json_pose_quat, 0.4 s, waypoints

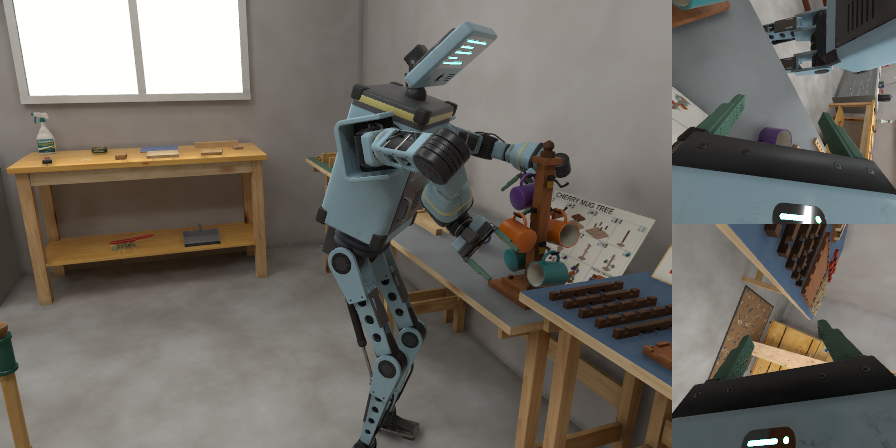R 413 -301 232, 81 -34 -47, 56 24 79, 90. L 351 355 237, -64 -49 -59, -74 19 65, 104. Base. Camera 584 -1564 706, -43 85 -29, 89 45 0
{"right": {"position": [0.413, -0.301, 0.232], "rotation": [0.482, 0.587, 0.624, 0.181], "gripper": 0.090}, "left": {"position": [0.351, 0.355, 0.237], "rotation": [0.448, 0.633, -0.628, -0.063], "gripper": 0.104}, "base": [0.000, 0.000, 0.000]}

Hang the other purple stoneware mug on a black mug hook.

{"left": {"position": [0.268, 0.408, 0.206], "rotation": [0.422, 0.341, -0.840, -0.012]}}
